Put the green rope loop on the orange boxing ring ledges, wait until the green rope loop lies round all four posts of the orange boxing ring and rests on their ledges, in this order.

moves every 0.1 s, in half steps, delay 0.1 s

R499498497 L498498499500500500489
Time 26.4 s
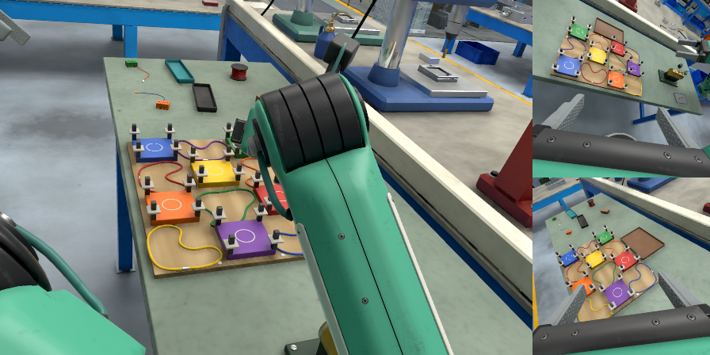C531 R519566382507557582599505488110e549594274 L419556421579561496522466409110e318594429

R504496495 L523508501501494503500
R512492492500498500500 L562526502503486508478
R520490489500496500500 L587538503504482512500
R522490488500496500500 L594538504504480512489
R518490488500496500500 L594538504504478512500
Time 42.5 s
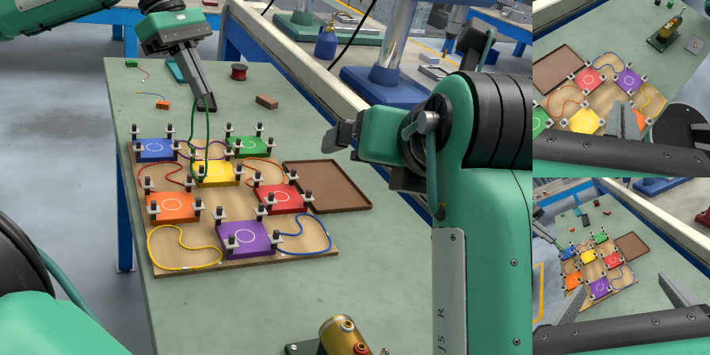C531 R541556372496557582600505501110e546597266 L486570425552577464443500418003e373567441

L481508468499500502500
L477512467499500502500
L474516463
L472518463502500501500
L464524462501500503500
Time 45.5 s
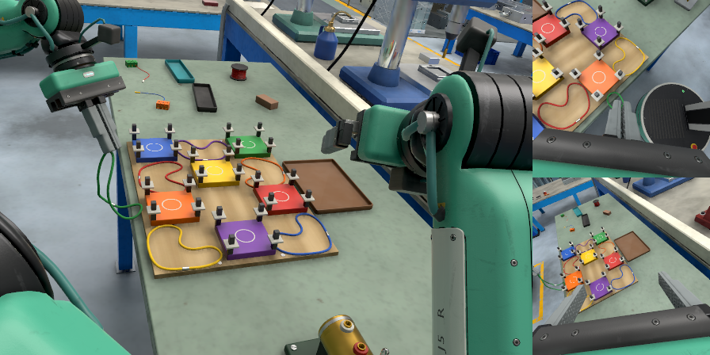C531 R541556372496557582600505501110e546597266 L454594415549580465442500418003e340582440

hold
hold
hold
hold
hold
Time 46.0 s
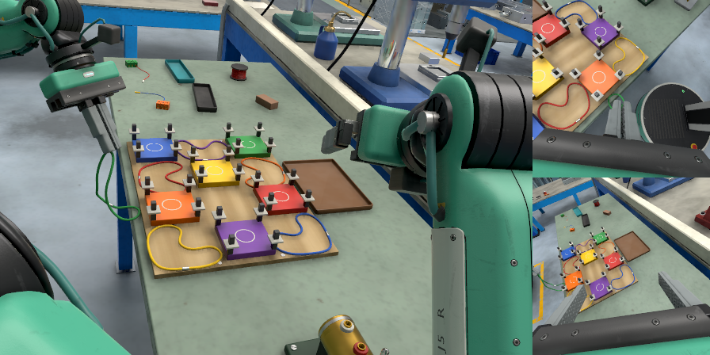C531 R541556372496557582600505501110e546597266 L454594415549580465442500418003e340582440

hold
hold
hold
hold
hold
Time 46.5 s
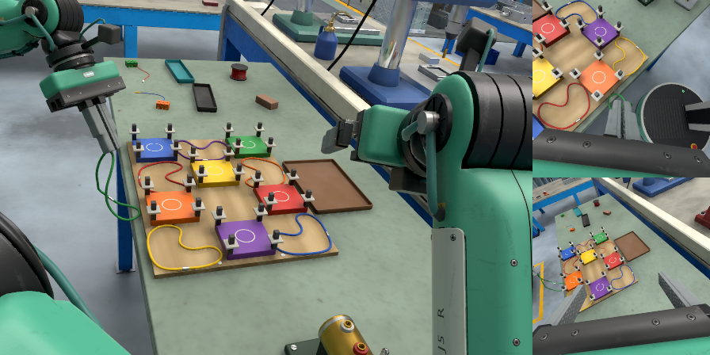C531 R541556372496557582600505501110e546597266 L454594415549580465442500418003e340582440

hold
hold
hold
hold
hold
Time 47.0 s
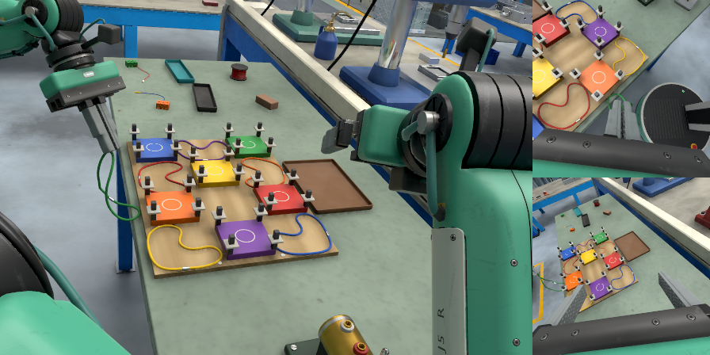C531 R541556372496557582600505501110e546597266 L454594415549580465442500418003e340582440

hold
hold
hold
hold
hold
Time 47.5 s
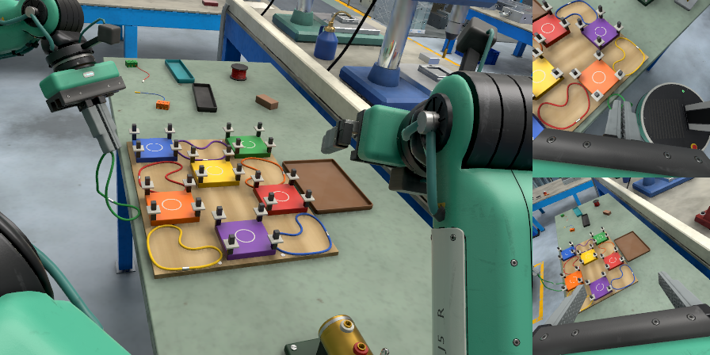C531 R541556372496557582600505501110e546597266 L454594415549580465442500418003e340582440

hold
hold
hold
L499496497
L501494498
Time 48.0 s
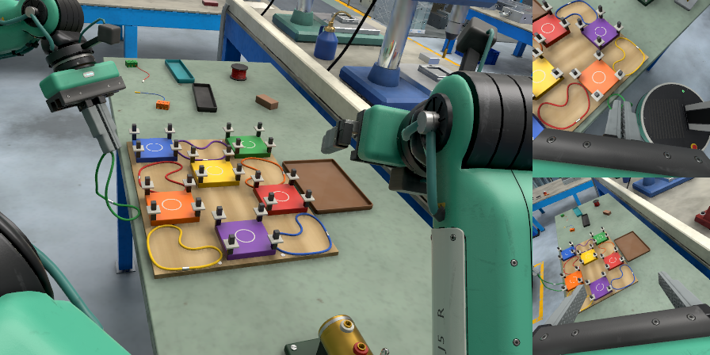C531 R541556372496557582600505501110e546597266 L454593415549580465442500418003e340582440

L503490497
L507486494
L512478492
L515472491
L517468490
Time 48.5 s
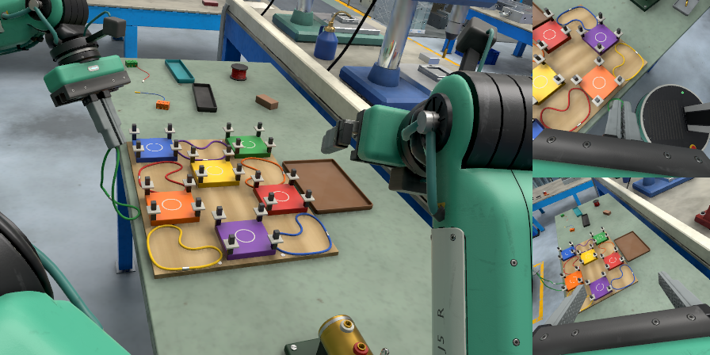C531 R541556372496557582600505501110e546597266 L457589414549580465442500418003e344580441

L517464490499500497500
L517462490
L515460491
L512458492
L509458493
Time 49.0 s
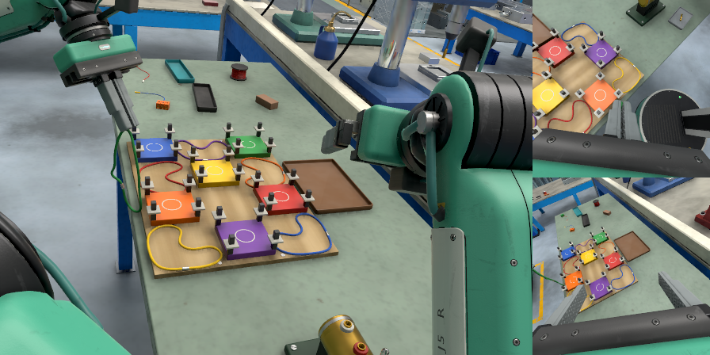C531 R541556372496557582600505501110e546597266 L462579411549580465442500418003e351574442

L510456496
L509456499
L511458505
L516462509499500497500
L524470516
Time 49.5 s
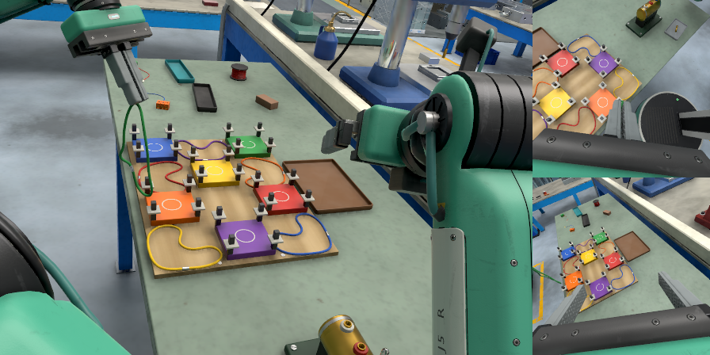C531 R541556372496557582600505501110e546597266 L466568412550579465442500418003e357568444

L530476523
L534482527499500497500
L535490530
L537494530
L538496533499498497500
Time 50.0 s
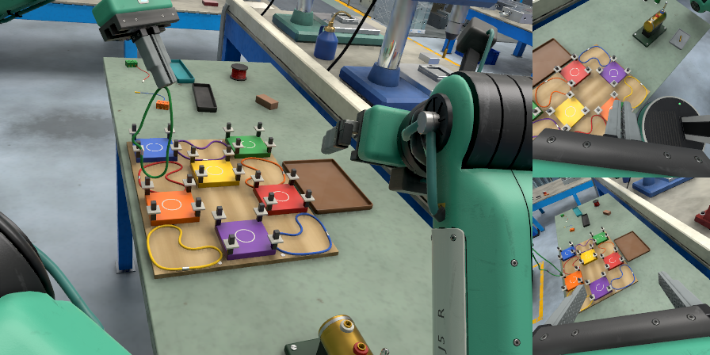C531 R541556372496557582600505501110e546597266 L476564420551578464442500418003e366564443

L535498530
L532502528
L527504524501500498500
L520506519
L514508514499500497500
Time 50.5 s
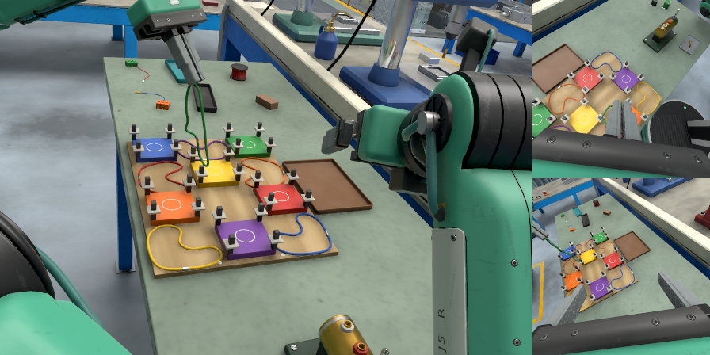C531 R541556372496557582600505501110e546597266 L485565427552577463442500418003e373563442

L509510510
L506510507
L503510503
L500508500
L498506499
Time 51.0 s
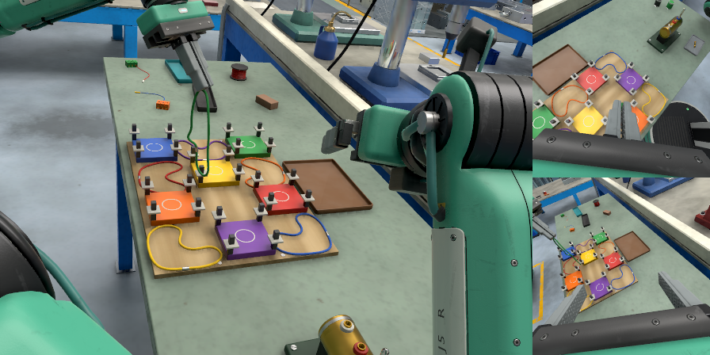C531 R541556372496557582600505501110e546597266 L487569429552577463442500418003e374565441

L496502498
L496500498
hold
hold
hold
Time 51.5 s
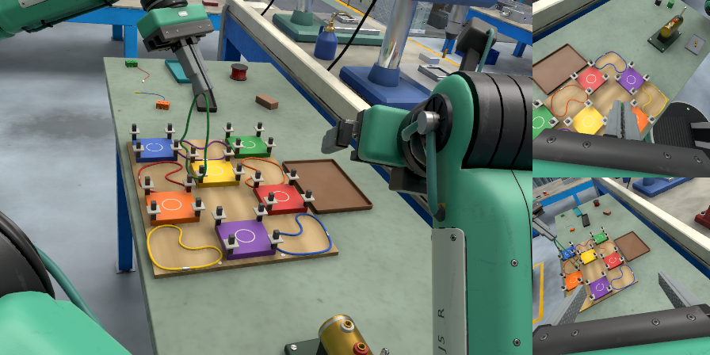C531 R541556372496557582600505501110e546597266 L487569429552577463442500418003e373565441

hold
hold
hold
hold
hold
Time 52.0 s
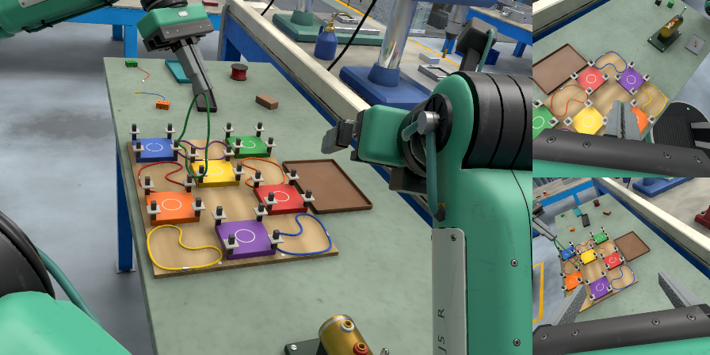C531 R541556372496557582600505501110e546597266 L487569429552577463442500418003e373565441

hold
hold
hold
hold
hold
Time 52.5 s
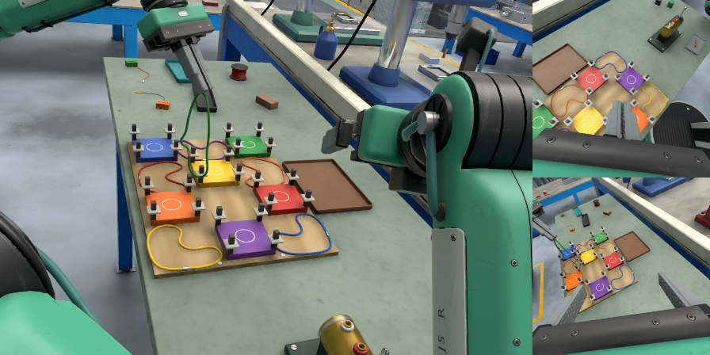C531 R541556372496557582600505501110e546597266 L487569429552577463442500418003e373565441

hold
hold
hold
hold
hold
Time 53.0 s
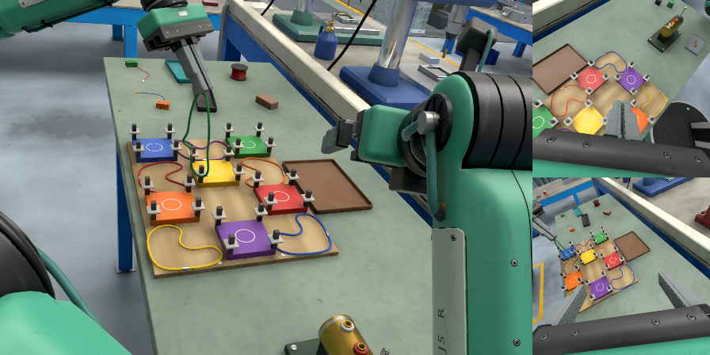C531 R541556372496557582600505501110e546597266 L487569429552577463442500418003e373565441

hold
hold
hold
hold
hold
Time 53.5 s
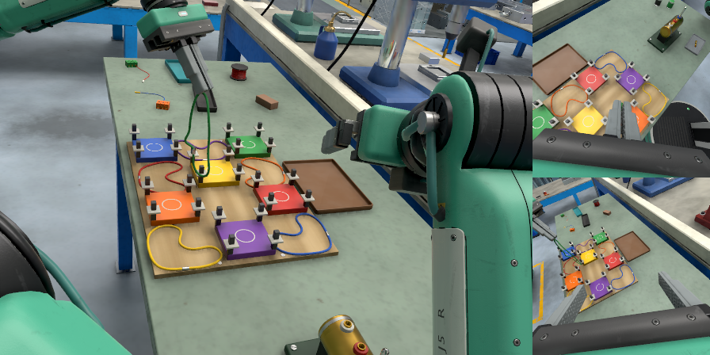C531 R541556372496557582600505501110e546597266 L487569429552577463442500418003e373565441

hold
hold
hold
hold
hold
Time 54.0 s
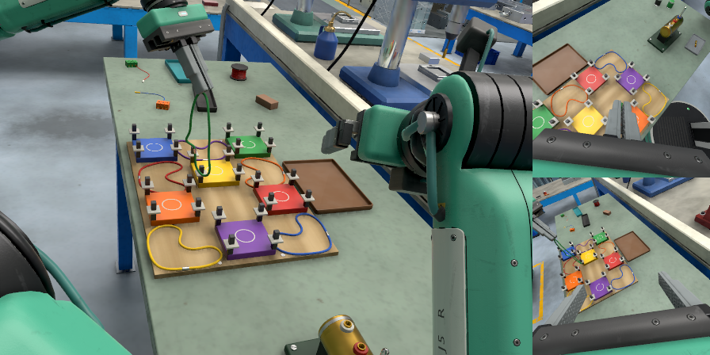C531 R541556372496557582600505501110e546597266 L487569429552577463442500418003e373565441

hold
hold
hold
hold
hold
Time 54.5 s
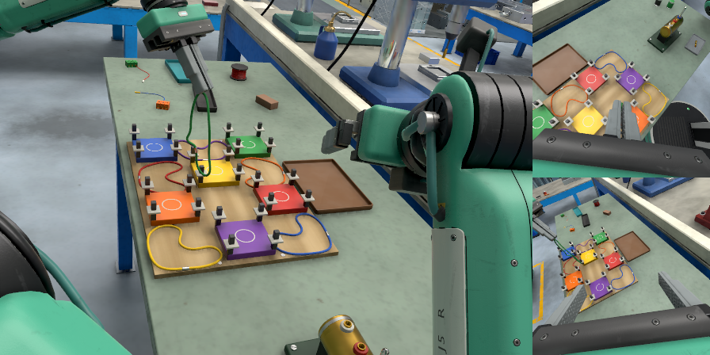C531 R541556372496557582600505501110e546597266 L487569429552577463442500418003e373565441

hold
hold
L496500498
L493502495
L489506489e498510499
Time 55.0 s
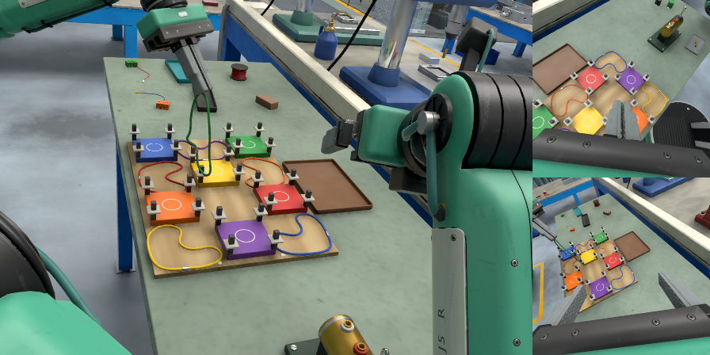C531 R541556372496557582600505501110e546597266 L486570429552577463442500418003e373566441

L486506486e496514498
L486504486502500501500
L487504484
L486504481
L486504481
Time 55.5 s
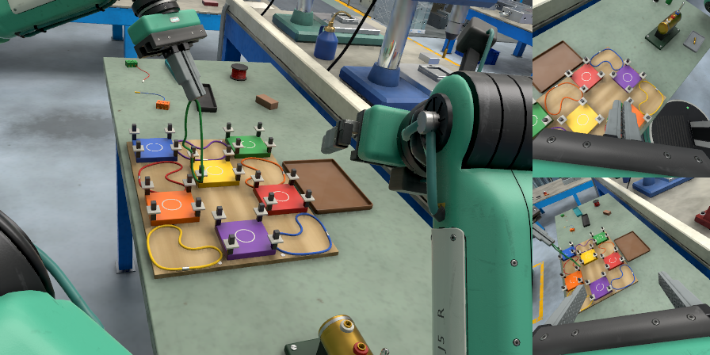C531 R541556372496557582600505501110e546597266 L484571425552577464443500418003e371568441

L488502482
L492500488
hold
hold
hold
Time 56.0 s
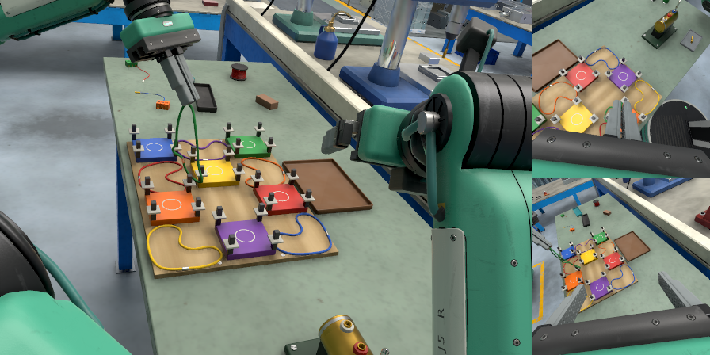C531 R541556372496557582600505501110e546597266 L482572422552577464442500418003e369569442

L496498498
hold
hold
hold
hold
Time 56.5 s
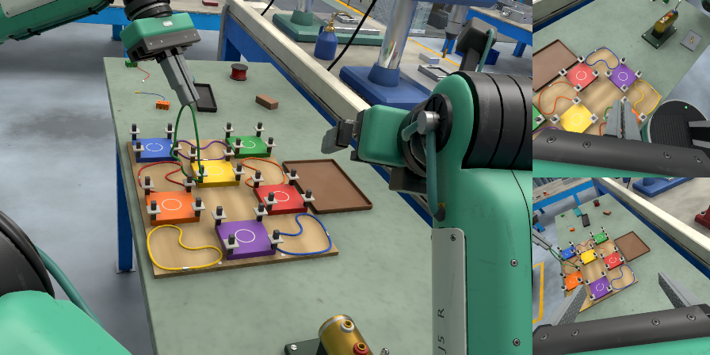C531 R541556372496557582600505501110e546597266 L482572422552577464442500418003e369569442

hold
hold
hold
hold
hold
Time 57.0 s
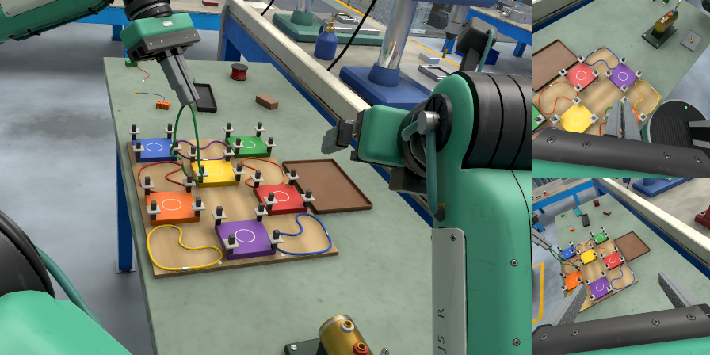C531 R541556372496557582600505501110e546597266 L482572422552577464442500418003e369569442

hold
hold
hold
hold
hold
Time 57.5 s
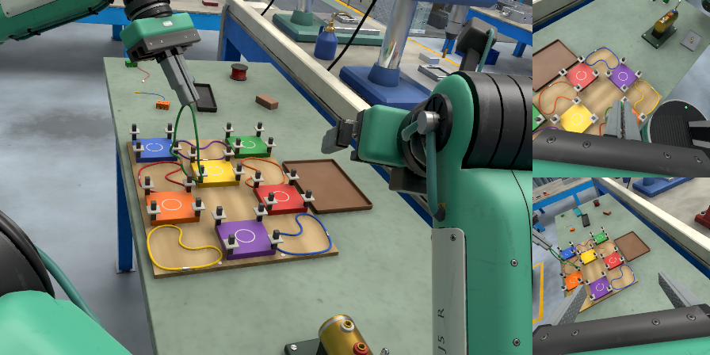C531 R541556372496557582600505501110e546597266 L482572422552577464442500418003e369569442

hold
hold
hold
hold
hold
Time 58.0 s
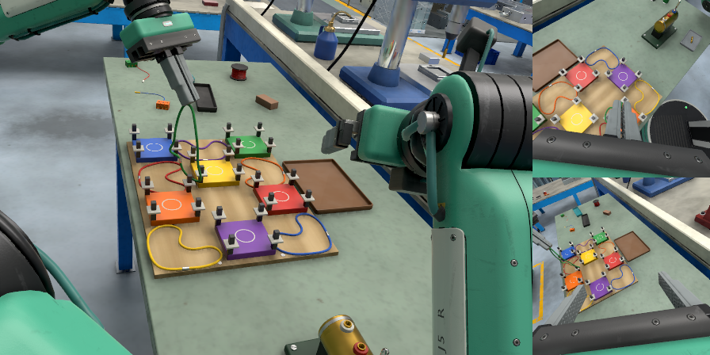C531 R541556372496557582600505501110e546597266 L482572422552577464442500418003e369569442

hold
hold
hold
hold
hold
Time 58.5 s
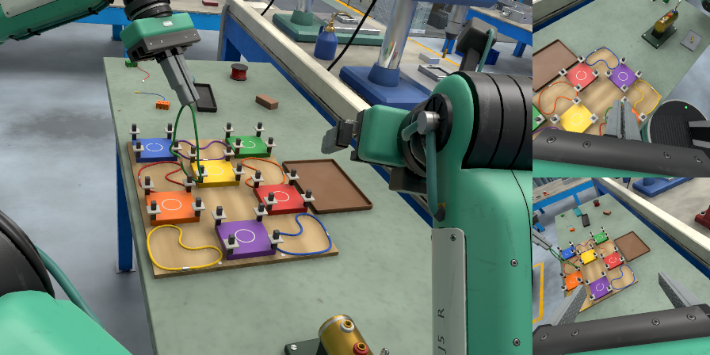C531 R541556372496557582600505501110e546597266 L482572422552577464442500418003e369569442

hold
hold
hold
hold
L495500496
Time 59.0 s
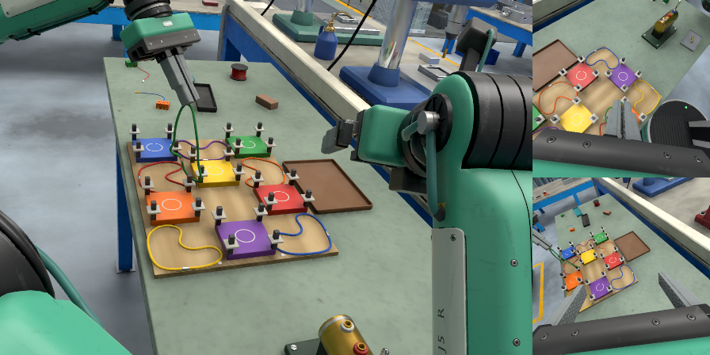C531 R541556372496557582600505501110e546597266 L482572422552577464442500418003e369569442

L485508483
L474516468501500503500
L466520462
L461524463501500503500
L455528468
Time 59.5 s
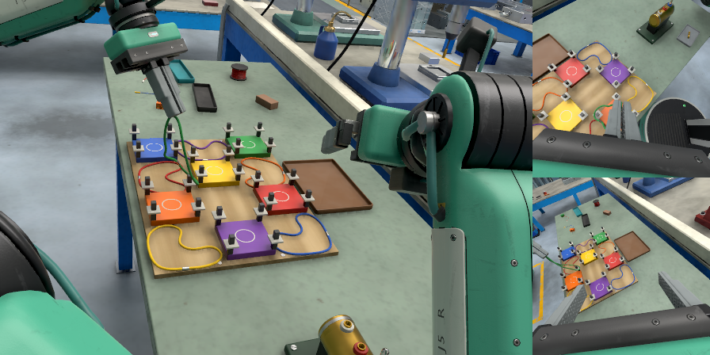C531 R541556372496557582600505501110e546597266 L476577415551578465443500418003e363573442

L450530475
L445530493501500503500
L441532506
L444532516
L447534519
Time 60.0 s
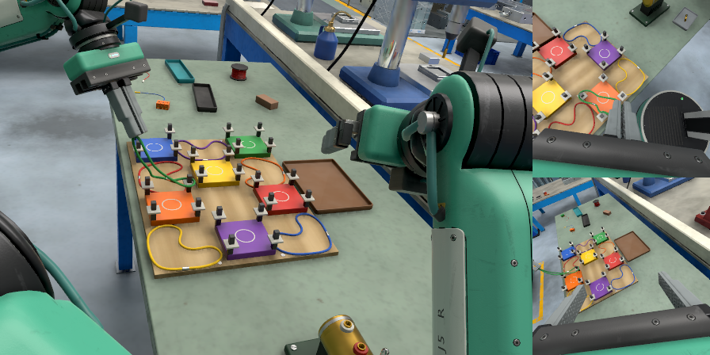C531 R541556372496557582600505501110e546597266 L460587414550579465443500418003e349579441

L453540513502500501500
L462542502
L479526498
L493508497
hold
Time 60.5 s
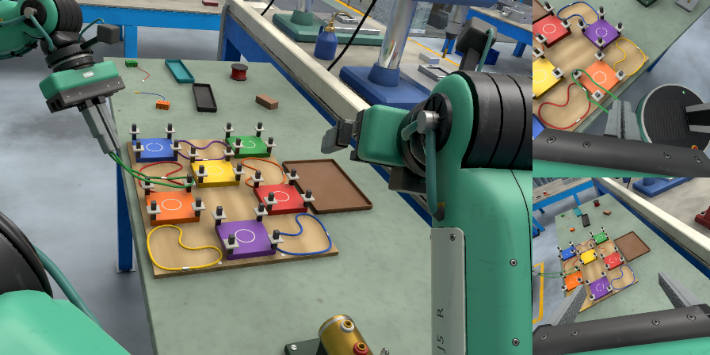C531 R541556372496557582600505501110e546597266 L454594415550580466443500418003e340583439

hold
hold
hold
hold
hold
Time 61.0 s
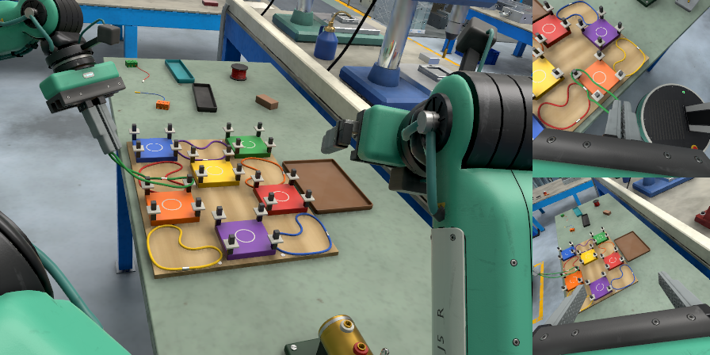C531 R541556372496557582600505501110e546597266 L454594415550580466443500418003e340583439

L496498498
hold
hold
hold
hold
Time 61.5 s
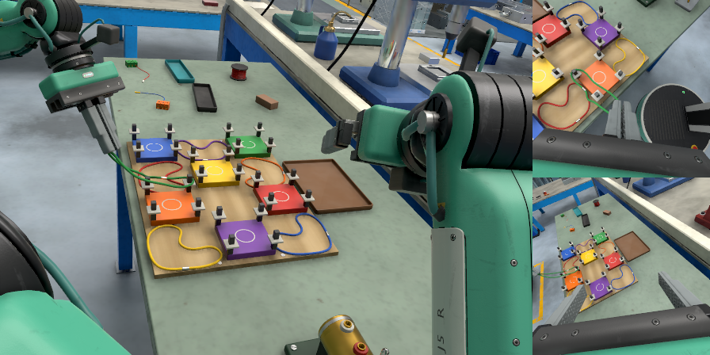C531 R541556372496557582600505501110e546597266 L454594415550580466443500418003e340583439

hold
hold
hold
hold
hold
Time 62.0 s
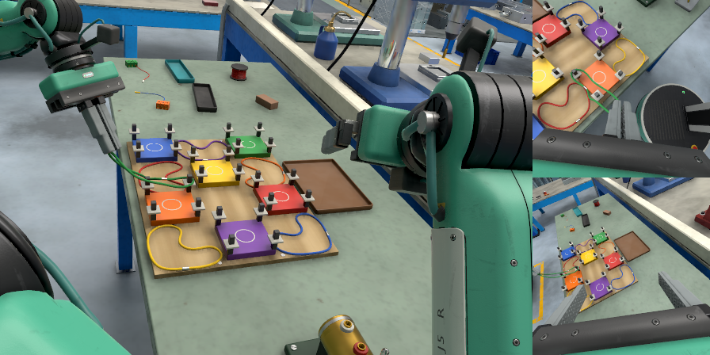C531 R541556372496557582600505501110e546597266 L454594415550580466443500418003e340583439

hold
hold
hold
hold
hold
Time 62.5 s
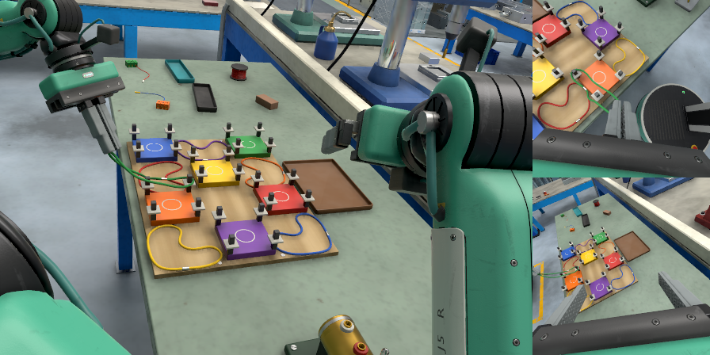C531 R541556372496557582600505501110e546597266 L454594415550580466443500418003e340583439

hold
hold
hold
hold
hold
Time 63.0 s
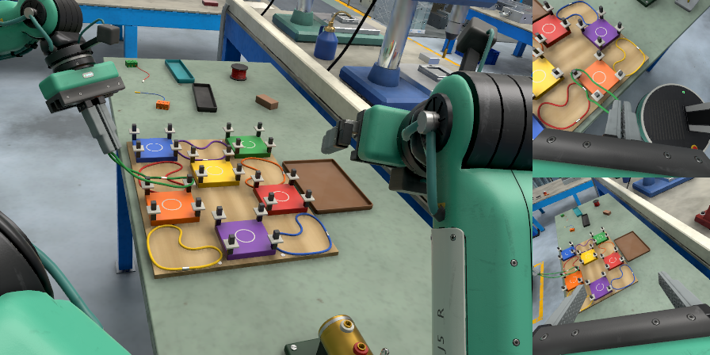C531 R541556372496557582600505501110e546597266 L454594415550580466443500418003e340583439

hold
hold
hold
hold
hold
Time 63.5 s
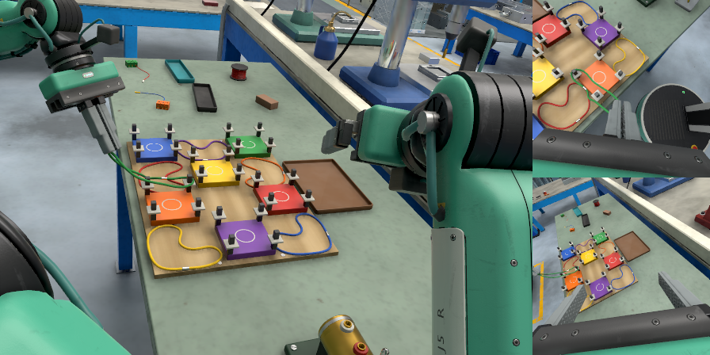C531 R541556372496557582600505501110e546597266 L454594415550580466443500418003e340583439

hold
hold
hold
hold
hold
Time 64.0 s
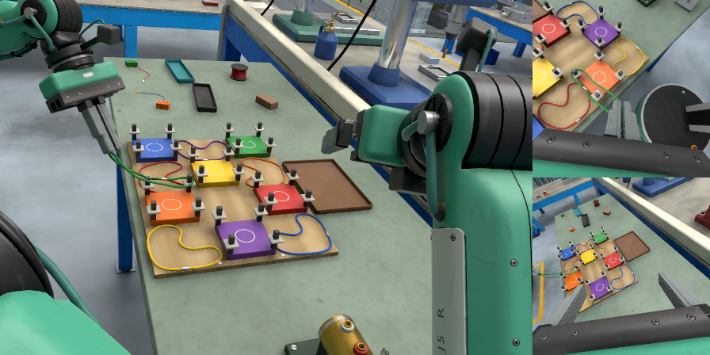C531 R541556372496557582600505501110e546597266 L454594415550580466443500418003e340583439

hold
L499498497
L499500487
L500502474
L499508470502498501500
